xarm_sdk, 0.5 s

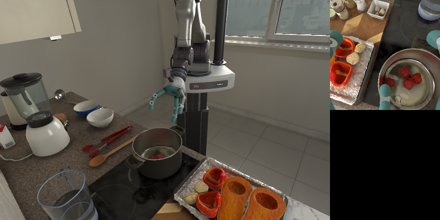R 438 -183 278, 71 -35 -61, -67 -59 -45, 102, tips 0 -58 123, 50 29 123, -50 29 123. Camera 973 -212 591, -87 3 -49, 7 100 -7
arm.set_servo_cartesian([438.1, -182.9, 277.8, -143.5, -40.6, -74.6])
arm.set_gripper_position(726)
arm.move_thumb(0.0, -57.8, 123.0)
arm.move_index(49.8, 28.8, 123.1)
arm.move_middle(-49.8, 28.7, 123.4)

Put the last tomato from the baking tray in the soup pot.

finish()
